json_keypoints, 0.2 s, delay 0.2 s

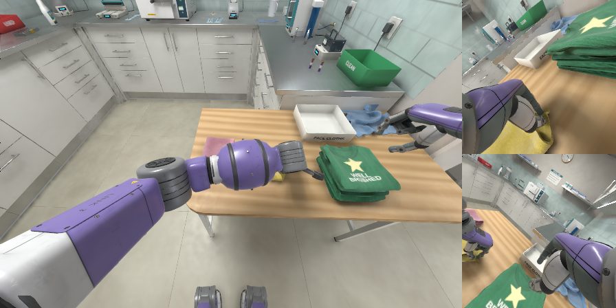R 433 -402 1024, 24 6 -97, 94 25 24, 21, tips 15 22 124, 15 72 125, 6 43 74, -10 40 66. L 477 -202 816, 0 -1 -100, -91 41 0, 0, tips 16 -39 123, 17 -56 124, 6 -44 65, -10 -41 58. Base. Head 0 52. Camera 161 0 1309, 62 0 -78, 0 -100 0
{"right": {"points": [405.0, -409.2, 1140.4, 414.1, -407.1, 1019.0, 452.6, -396.8, 1029.0], "thumb": [14.8, 21.6, 124.2], "index": [15.4, 72.1, 125.5], "middle": [6.1, 43.3, 74.2], "ring": [-10.2, 40.0, 65.8]}, "left": {"points": [476.5, -201.4, 935.7, 467.7, -197.9, 815.6, 485.9, -206.2, 815.7], "thumb": [16.2, -38.6, 123.2], "index": [17.3, -55.5, 124.5], "middle": [6.4, -43.5, 64.7], "ring": [-9.7, -41.2, 57.6]}, "base": [0.0, 0.0, 0.000], "head": [-0.002, 0.902]}

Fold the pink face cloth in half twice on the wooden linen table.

{"right": {"points": [405.2, -409.5, 1140.2, 414.2, -407.3, 1018.8, 453.0, -397.0, 1028.8], "thumb": [15.1, 21.9, 124.2], "index": [15.2, 71.8, 125.4], "middle": [6.0, 43.2, 74.2], "ring": [-10.2, 40.0, 65.9]}, "left": {"points": [476.7, -201.4, 937.7, 467.8, -197.8, 817.7, 485.9, -206.2, 817.7], "thumb": [17.1, -53.5, 117.7], "index": [19.1, -41.5, 118.9], "middle": [6.4, -44.6, 62.7], "ring": [-10.8, -42.9, 55.5]}, "base": [0.0, -0.1, 0.000]}
